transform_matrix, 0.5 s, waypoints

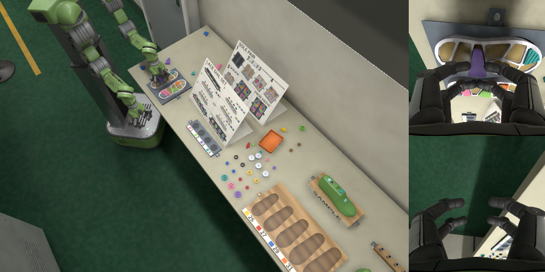R 370 -435 68, 17 -10 -98, 49 87 0, 37, tips 18 -27 131, 18 26 131, -18 26 131, -18 -26 131. L 399 -112 40, 15 -13 -98, 67 74 0, 20, tips 18 18 131, 18 -17 131, -18 -6 131, -18 6 131. Base. Camera 996 -1274 1593, -15 46 -88, 98 17 -8
right matrix: -0.853 0.492 0.174 0.370 0.481 0.871 -0.100 -0.435 -0.200 -0.001 -0.980 0.068; gripper: 0.037; thumb: 0.018 -0.027 0.131; index: 0.018 0.026 0.131; middle: -0.018 0.026 0.131; ring: -0.018 -0.026 0.131
left matrix: -0.724 0.674 0.146 0.399 0.660 0.739 -0.133 -0.112 -0.198 0.000 -0.980 0.040; gripper: 0.020; thumb: 0.018 0.018 0.131; index: 0.018 -0.017 0.131; middle: -0.018 -0.006 0.131; ring: -0.018 0.006 0.131
base: 0.000 0.000 0.000

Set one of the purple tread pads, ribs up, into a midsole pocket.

right matrix: -0.853 0.492 0.175 0.370 0.481 0.871 -0.101 -0.435 -0.202 -0.002 -0.979 0.068; middle: -0.018 0.026 0.130; ring: -0.018 -0.026 0.130
left matrix: -0.734 0.663 0.146 0.397 0.650 0.748 -0.130 -0.108 -0.196 0.000 -0.981 0.033; gripper: 0.005; thumb: 0.018 0.015 0.130; index: 0.018 -0.012 0.129; middle: -0.018 -0.003 0.129; ring: -0.018 0.002 0.129
